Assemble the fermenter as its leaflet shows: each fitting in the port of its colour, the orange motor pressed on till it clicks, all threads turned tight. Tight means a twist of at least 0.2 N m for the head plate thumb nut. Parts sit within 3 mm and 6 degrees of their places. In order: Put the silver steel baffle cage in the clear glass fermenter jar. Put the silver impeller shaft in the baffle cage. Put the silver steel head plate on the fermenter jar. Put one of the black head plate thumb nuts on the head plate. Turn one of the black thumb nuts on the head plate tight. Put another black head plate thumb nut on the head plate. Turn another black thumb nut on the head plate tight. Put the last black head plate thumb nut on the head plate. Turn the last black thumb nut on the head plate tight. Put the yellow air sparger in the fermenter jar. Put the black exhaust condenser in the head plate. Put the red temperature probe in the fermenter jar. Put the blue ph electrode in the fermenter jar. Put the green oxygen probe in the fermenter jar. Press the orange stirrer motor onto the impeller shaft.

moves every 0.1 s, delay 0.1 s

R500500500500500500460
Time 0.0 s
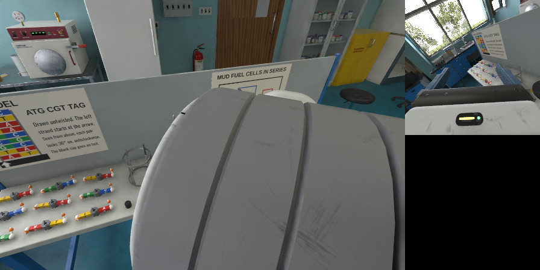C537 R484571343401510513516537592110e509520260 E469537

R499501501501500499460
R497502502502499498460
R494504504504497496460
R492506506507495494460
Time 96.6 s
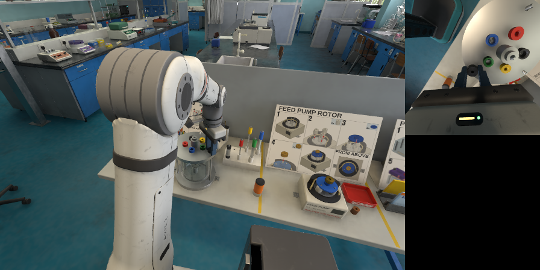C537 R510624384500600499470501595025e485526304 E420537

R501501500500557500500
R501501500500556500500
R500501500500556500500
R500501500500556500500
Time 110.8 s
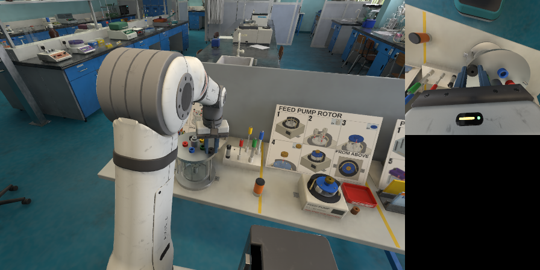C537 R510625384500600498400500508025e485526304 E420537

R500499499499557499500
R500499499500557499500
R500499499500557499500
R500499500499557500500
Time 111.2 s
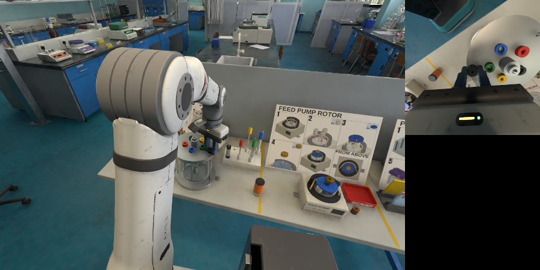C537 R510625384500600499439501579025e484526304 E420537

R500499500499557500500
R500499500499557500500
R500499500500557499500
R500499500499557499500
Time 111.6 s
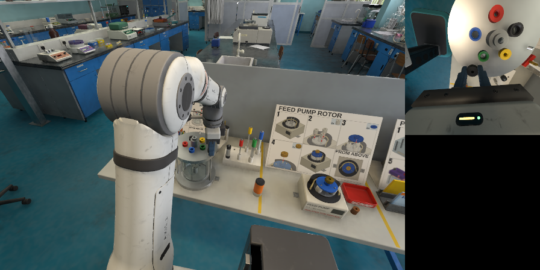C537 R510625384500600499516501599025e485526304 E420537

R500499500499557500500
R500499500500557500500
R500499500500557500500
R500499500499557500500
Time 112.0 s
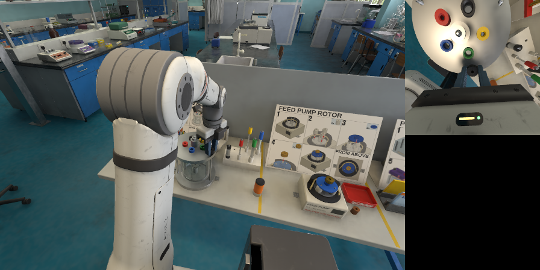C537 R510625384500600499583500555025e484526304 E420537

R500499500499557500500
R500499500500545500500
R500499500500523500500
hold
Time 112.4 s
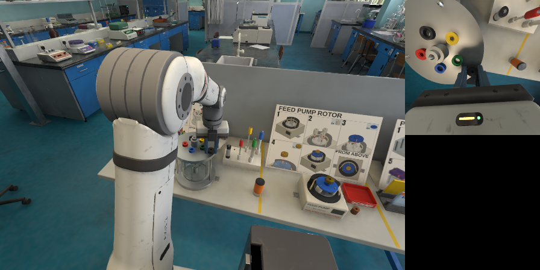C537 R510625384500600499600500497025e484526304 E420537

hold
R500499500500500500510
R500499500500500500506
hold
hold
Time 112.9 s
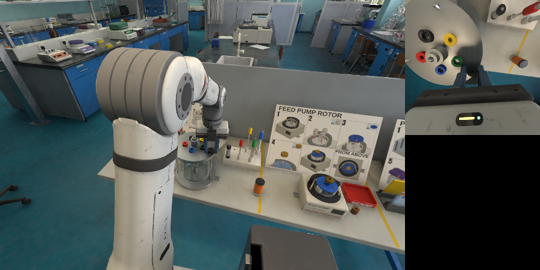C537 R510625384500600499600500497034e484526304 E420537

R500500500500496500500
R500500500500477500500
R500500500500456500500
R500500500500446500500
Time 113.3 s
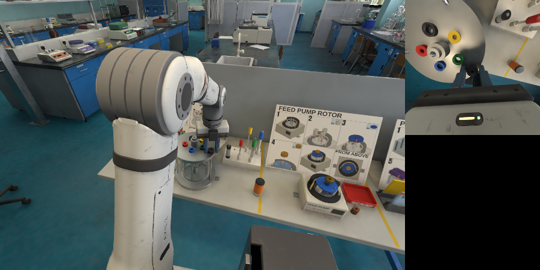C537 R510625384500600499596500528031e484526304 E420537

R500500500500444500500
R500500499500443500500
R500500500500443500500
R500500500500443500500
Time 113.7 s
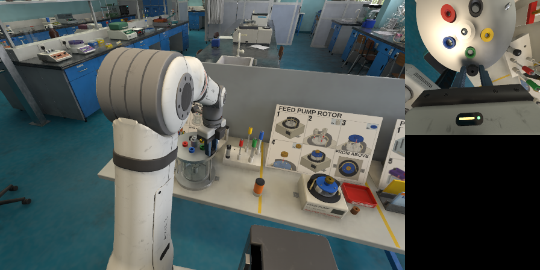C537 R510625384500600499545501589031e484526304 E420537

R500500500500443500500
R500499500500443500500
R500499500500443500500
R500500500500443500500
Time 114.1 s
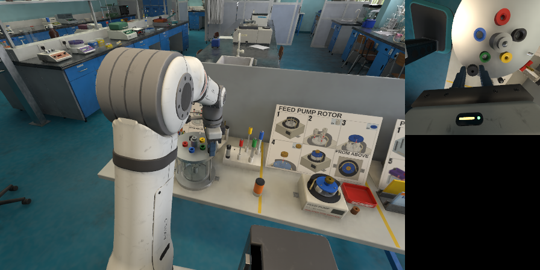C537 R510625384501600499465501594031e484526304 E420537

R500500500500444500500
R500500500500444501500
R500500500500443501500
R500500500500443500500
